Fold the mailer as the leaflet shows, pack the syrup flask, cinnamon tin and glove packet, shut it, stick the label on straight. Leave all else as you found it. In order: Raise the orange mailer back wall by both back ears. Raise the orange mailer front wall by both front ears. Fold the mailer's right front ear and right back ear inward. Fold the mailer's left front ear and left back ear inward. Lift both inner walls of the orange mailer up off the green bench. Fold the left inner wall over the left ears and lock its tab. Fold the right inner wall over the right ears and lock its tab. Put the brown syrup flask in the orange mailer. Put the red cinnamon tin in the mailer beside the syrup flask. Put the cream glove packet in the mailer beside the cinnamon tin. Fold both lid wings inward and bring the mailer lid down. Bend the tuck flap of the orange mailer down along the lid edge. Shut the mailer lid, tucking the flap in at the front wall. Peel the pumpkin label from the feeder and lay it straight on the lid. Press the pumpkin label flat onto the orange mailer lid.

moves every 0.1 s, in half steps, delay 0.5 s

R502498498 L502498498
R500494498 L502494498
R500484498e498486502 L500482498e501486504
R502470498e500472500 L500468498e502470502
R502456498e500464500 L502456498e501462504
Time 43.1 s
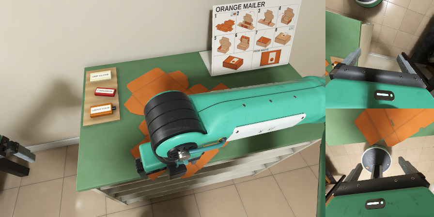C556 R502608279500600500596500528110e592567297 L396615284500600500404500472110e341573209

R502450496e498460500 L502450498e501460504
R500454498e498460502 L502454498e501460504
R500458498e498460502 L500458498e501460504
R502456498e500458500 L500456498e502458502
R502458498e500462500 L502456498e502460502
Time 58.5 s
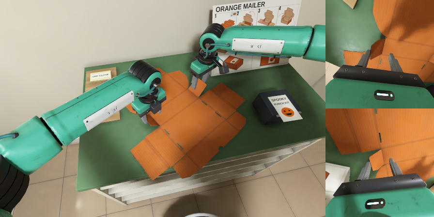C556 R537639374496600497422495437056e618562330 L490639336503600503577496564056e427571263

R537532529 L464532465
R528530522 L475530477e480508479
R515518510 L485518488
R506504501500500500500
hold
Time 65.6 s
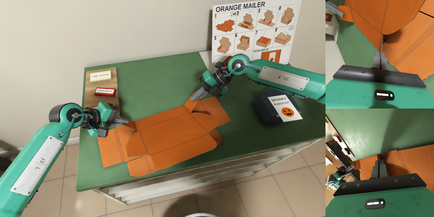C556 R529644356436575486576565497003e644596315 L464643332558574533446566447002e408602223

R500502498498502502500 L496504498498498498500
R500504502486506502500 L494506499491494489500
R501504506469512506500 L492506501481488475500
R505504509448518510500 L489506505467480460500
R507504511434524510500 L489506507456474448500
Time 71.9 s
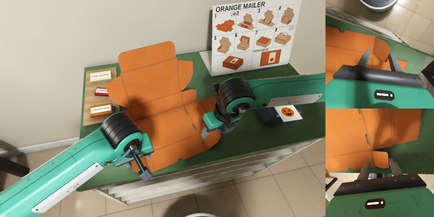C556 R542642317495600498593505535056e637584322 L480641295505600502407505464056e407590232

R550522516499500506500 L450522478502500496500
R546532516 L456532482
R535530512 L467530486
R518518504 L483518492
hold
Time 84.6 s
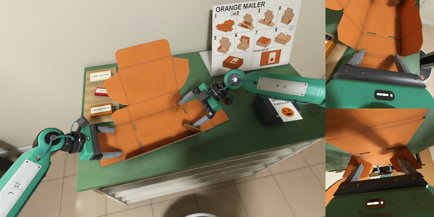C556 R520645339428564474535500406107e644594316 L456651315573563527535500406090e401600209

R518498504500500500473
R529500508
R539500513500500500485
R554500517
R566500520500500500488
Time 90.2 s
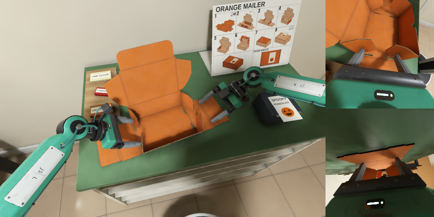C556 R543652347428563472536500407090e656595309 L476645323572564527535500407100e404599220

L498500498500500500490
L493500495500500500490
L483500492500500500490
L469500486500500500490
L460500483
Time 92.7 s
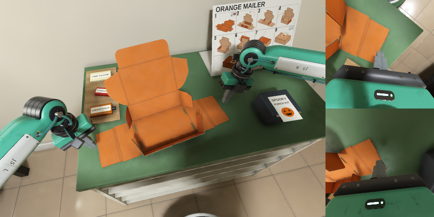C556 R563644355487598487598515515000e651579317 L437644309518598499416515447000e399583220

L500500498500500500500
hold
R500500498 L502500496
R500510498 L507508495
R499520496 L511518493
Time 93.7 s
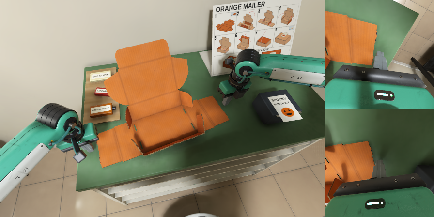C556 R565651357497600499594504535000e650580318 L434651308503600501407503464000e399583220

R487506492 L512504503
R485506492 L512504503
R487506492 L510504503
R489504493 L508500503
R491500495 L508496501
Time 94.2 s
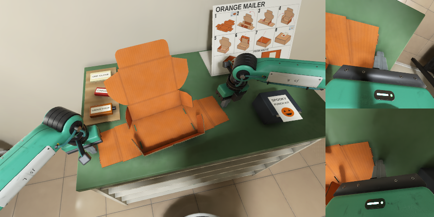C556 R565654356497600499593503536000e649581318 L436654308503600501407503464000e399585221

R493492495 L506490501
R493484495 L506482501
R493472493 L508470501
R489466493 L514464502
R483462490499500506500 L520462504503500494500
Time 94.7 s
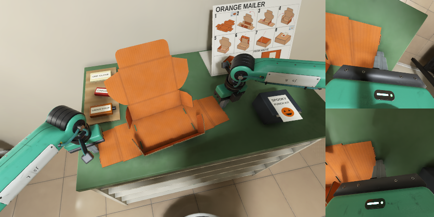C556 R563654356498600499593502536000e648581319 L437654308503600501407503464000e400585222

R475462489497500510500 L523464507505500491500
R471466486497500512500 L529466510505500489500
R466468484497500512500 L533468512503500488500
R464476483495498511500 L537474513503500488500
R468482484495498511500 L533482510505500489500
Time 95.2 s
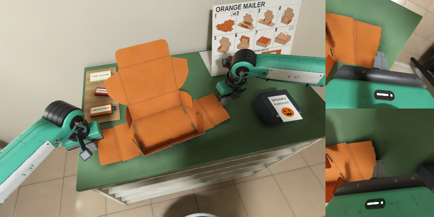C556 R562649355497600499593503536000e648579319 L438648309503600501407503464000e400583222

R489488493494500515500 L512488503506500485500
R512492501491500521500 L489492495509500479500
R531504510491500527500 L469502486511500475500
R539518511490500529500 L464516481511500473500
R539532511491500527500 L464532481511500473500
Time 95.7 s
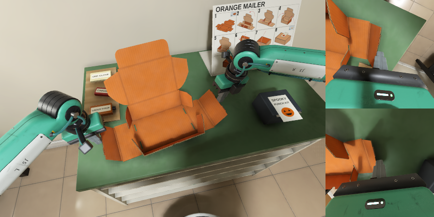C556 R555640353489599496593512536000e647577320 L445639311511599504407512464000e400581223

R531540512491500525500 L469542486511500475500
R521540509491500521500 L477540491509500479500
R516534504494500515500 L487534494506500485500
R508518501 L495518495503500492500
R504506499500500502500
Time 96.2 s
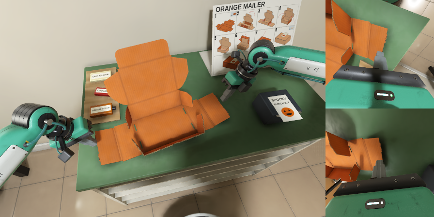C556 R561642355468594488588534534000e657580314 L439641309532594512412534466000e396584213

hold
hold
R494508497505500489500 L506508503494500513500
R489514495509500479500 L511514505491500525500
R475504491503500488500 L525502511
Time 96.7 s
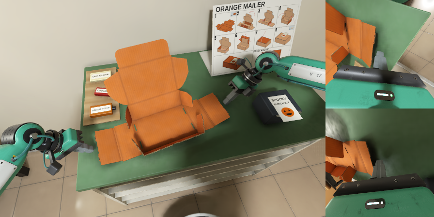C556 R565650357455588483582548531000e662585309 L435649307545587518418549468000e396589205

R465488486500500502500e480498514 L537486513500500500500
R462470483500500502500 L543470513e505494525
R456460478502500498520 L548460516502500498520
R448470478500500500500 L552470519502500496500
R452476480497500508540 L548476518503500490540
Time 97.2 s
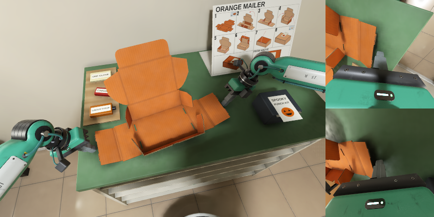C556 R563652356463592485586540533000e660585311 L436651308535592514414538467000e397588209

R456476482491500523528 L544476516509500477528
R456476480485500538530 L548476516515500462531
R454478478484500544500 L548478516518500456500
R446478477484500544504 L556478519518502456504
R438480476485500538500 L562480522515500462500
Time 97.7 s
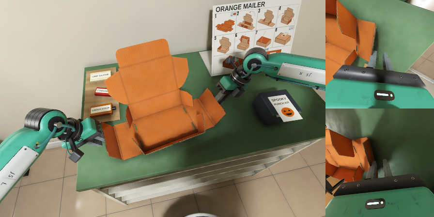C556 R553645352462591485585541532027e655583315 L447644313538591515415541467027e398587215

R438482476488500531497 L562482524512500469497
R446486477493500521500 L554486521508500481500
R462490481497500510500 L541490513505500491503
R493498493500500500500e493496505 L506500499500500500500
R527506509503500494500 L468510484497500508500
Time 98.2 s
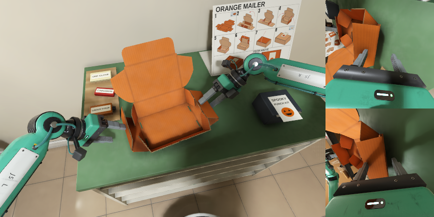C556 R539639347433570474565572525072e655590312 L461637318567570526435572475071e400594213

R560516521508500483500 L439518474494500519497
R581526530512500471489 L427522469491500527488e480464485
R591532533512502465500 L421520468488500531500
R588524535512502465495 L421516470488500531490
R591498533512500465500 L431508471488500529500
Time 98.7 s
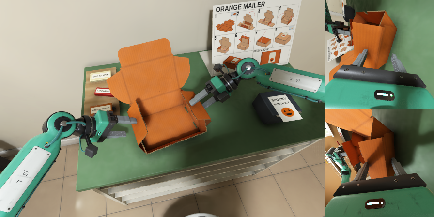C556 R530636343426560471556580522070e651595312 L469635321574560529444580478072e403600216

R585476529512500465509 L445504475489498525500
R551444514511500473500 L470500484494500515500
R512420501506502481510 L491500493
R483416492502510484500e479458524 L498498500500500500500
R464424483498524484507 L500498500
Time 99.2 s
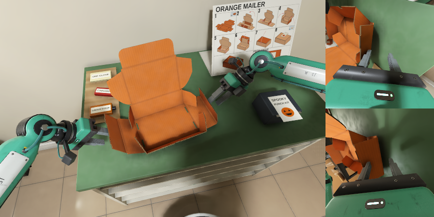C556 R552641352444580478574560528054e658588311 L449641314557579522426561472050e398591210

R456442478492548483500
R458464479486570480506
R460478479484582480500
R458482479484584480506
R458490479484584482500
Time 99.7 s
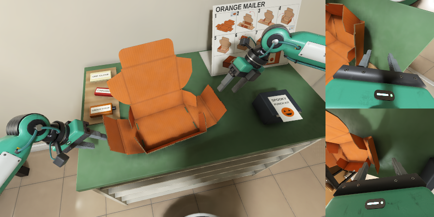C556 R558624354461591486587541527079e660576313 L443641311550585519421553469050e397588209

R458496479482584482507
R460502479482586480500e434486528
R461508477484582480510
R455524476488564484500
R454540478491544489503
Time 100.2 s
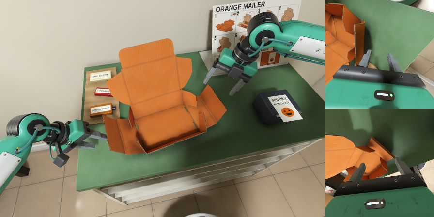C556 R546616349474596497588523459091e650570320 L444641311550585519421553469050e397588209

R468550484497524496500
R483546490
R495528495
hold
hold
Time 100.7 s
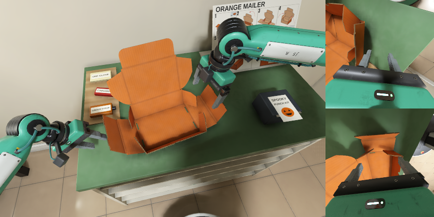C556 R534620343489599496542501409110e633568326 L443641311550585519421553469050e397588209

hold
hold
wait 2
L504498500
R502496498
hold
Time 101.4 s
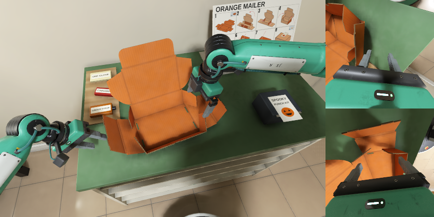C556 R530628341490599496536500407110e627573327 L443641311550585519421553469050e397588209

hold
R508508503497502506500
R513516506495504509500
R517518508495504511500 L502498498
R513516508496504514500
R508516503
R504514499
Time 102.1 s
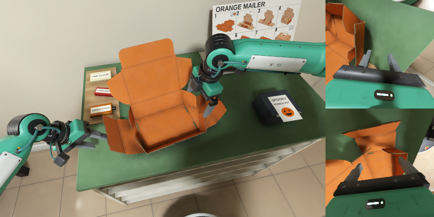C556 R530628341490599496536500407110e627573327 L444641311550585519421553469050e397588209

R500510498500500500500
R500508498498500500484
R500506498
R500502498500502500475
R500502498502502500500
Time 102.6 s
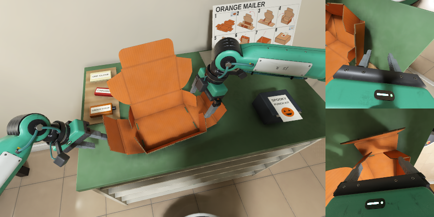C556 R533633343481598493533500405110e634577325 L444641311550585519421553469050e397588209

R500504498502502500487
R498506498
R498504498
hold
R500504498500502500500
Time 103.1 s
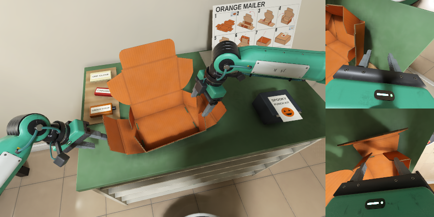C556 R533635343481598493532499405080e634578325 L444641311550585519421553469050e397588209

hold
hold
R499510496500502500481 L521492511503502492505
R497514494498506500472 L540486521506502487517
R497516494 L542486521508502483500
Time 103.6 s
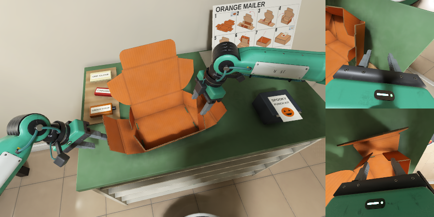C556 R532635343480598494531500405067e634578325 L444641311550585519421553469050e397588209

R499508496498504502494 L538490515508500481504
R502506496 L541492513506500483500
R502504498500502500500 L543494511506500487500
L543496513503500490500
L543496513503500492500
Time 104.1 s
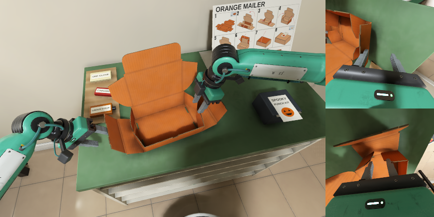C556 R532637343481598494528499404038e633579325 L449640314556580521425559472067e398590211

R502500498500502500500 L539494513503500492500
L537490513503500488500e510510517
R502498498500500500500 L535490510506500487503
L531492510506500487500
L527492507505500489500
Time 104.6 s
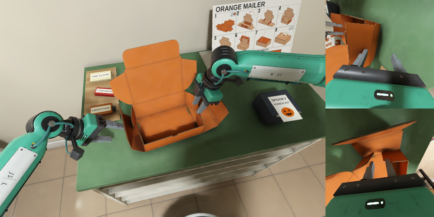C556 R532638343480598493526498404034e633580325 L459638318566571524433570475071e400595213

L523492507503500492500
L518494504502500496500
L514496504502500496500
L508498501500500498497
hold
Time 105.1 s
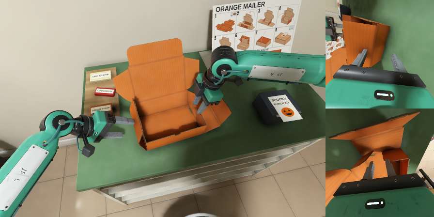C556 R532638343480598493526498403034e633580325 L469636322574562527442578478074e403598216

hold
hold
hold
R502474502
R507450509
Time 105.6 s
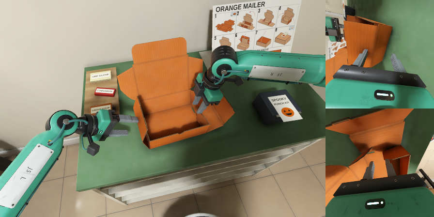C556 R532638343480598493526498403034e633580325 L472636323576559528445581479071e404600217

R526454521502496500500
R546476532504492500500
R558494537
R559508531
R538528517
R512540503
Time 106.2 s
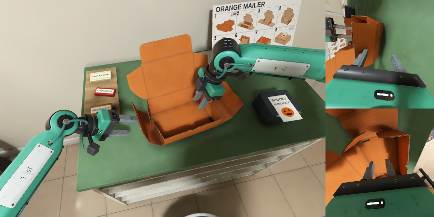C556 R533632344480598493526498403034e633577325 L472636323576559528445581479071e404600217

R485528490
R466510482
R458500479
R462496481500500500505
R481486488
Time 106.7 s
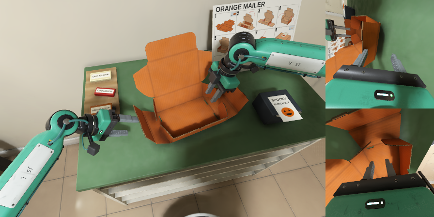C556 R545635352480598494529500404034e643576322 L472636323576559528445581479071e404600217

R497476492500500502519
R507468489e508480501
R510466485e508480501
R507478489
hold
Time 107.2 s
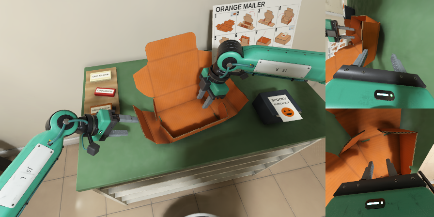C556 R536637348481598494529500404039e637579324 L472636323576559528445581479071e404600217

hold
hold
hold
hold
R500498496
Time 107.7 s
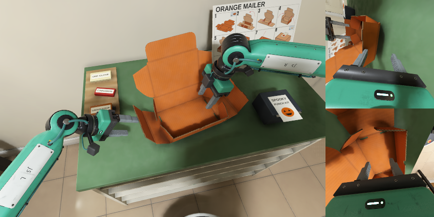C556 R538630346480598494529500404058e638575324 L472636323576559528445581479071e404600217

hold
R500498498
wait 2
R519496506502496496511 L499502496499498506500
R538494515503494494532 L497504494496498514497
R562492522503492490500 L495506491491496521500
R575490527503490488512 L493508489489496525496
R566490524503490490500 L491506489491498523500
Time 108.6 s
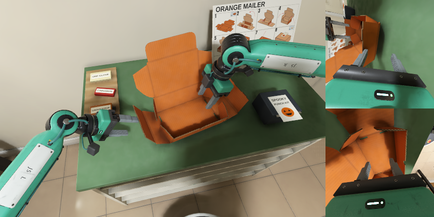C556 R537631346480598494529500404058e638575324 L472636323576559528445581479071e404600217

R546494516503494492500 L493504491494498517500
R523496507 L497502496497498510500
L499500496
R500498498
R500498498
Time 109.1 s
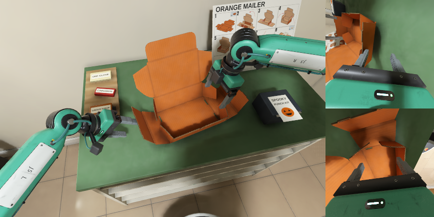C556 R549629351487599495535500406101e645573322 L471638322566570526435571474066e403596219

R500500500500500500493
R501508504501502506500
R501518508501506512492
R502520512500508514500
R502520512500508514500
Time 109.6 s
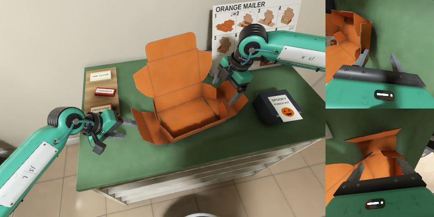C556 R556628353490599496537500407101e648572321 L469638321559577525429564471066e402593220

R501516506501506508500
R500514500
R498512498
R500512496500500500486
R501510494
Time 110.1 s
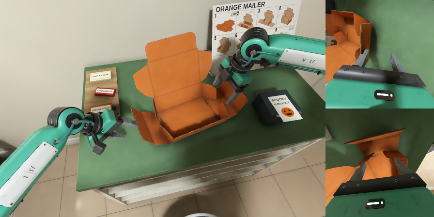C556 R556632355483598496534502406088e650574319 L470638321560576525429564471066e402593220

R501508492502502500480
R501508490
R501506490500502500500
R501506492498502500500
hold
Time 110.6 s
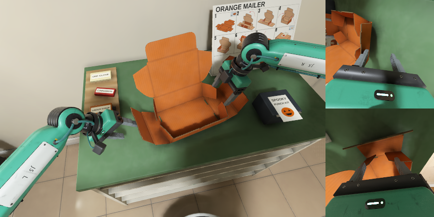C556 R556636356479598497531504405080e651576318 L470638321560576525429564471066e402593220

R500506496
hold
R501506494500500500489 L502498500500500500496
R499508490500498500500 L512500503498500504500
R498512486498496498481 L521502509497502506506
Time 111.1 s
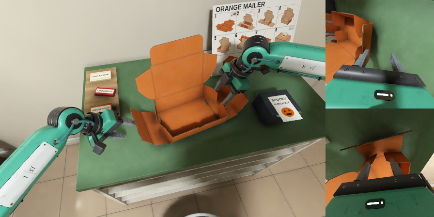C556 R556637355479598498530504405059e652577318 L470638320560576525429564471066e402593220

R496510485496498498500 L529500512502502500500
R496510487494500497494 L535498512505500493508
R495510489490500497500 L537498513505500489500
R495508491490500497500 L540498515503500488500
L542498515503500490500
L540496515503500492500
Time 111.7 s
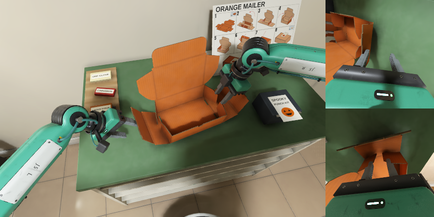C556 R556638354479598497531504405039e652577318 L472639322558578523428563471063e403593222

R500510496 L536494515503500492500
L535492512505500491503e512510516
L533492512506500487500e513514510
L529490512506500485500e513520506
L525492509505500489500e513516508
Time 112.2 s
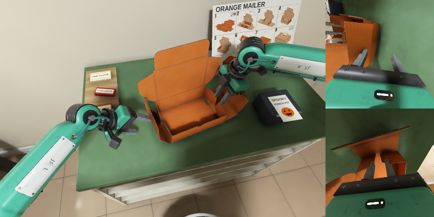C556 R555638352481598491531498405031e650577319 L482638326565572526434570473071e407598226

L523494507503500492500
L517494506502500496500
L512498503502500496497
L506498501
hold
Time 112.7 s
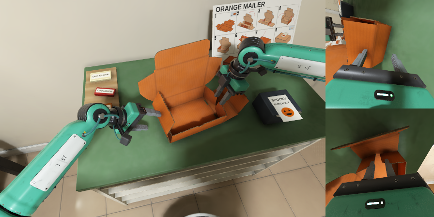C556 R555638352481598491530498405031e650578319 L491636329572563529442578477074e410601229

hold
hold
hold
hold
hold
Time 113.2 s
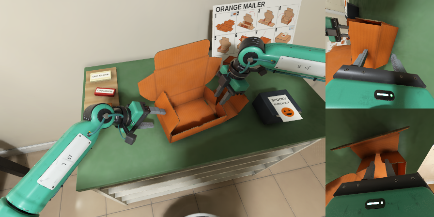C556 R555638352481598491530498405031e650577319 L495636331575559530446581478071e412603231

hold
hold
R497508496498496500500
R495508493496492498497
R493510493494490497500
R493510493494490497500
R495508495
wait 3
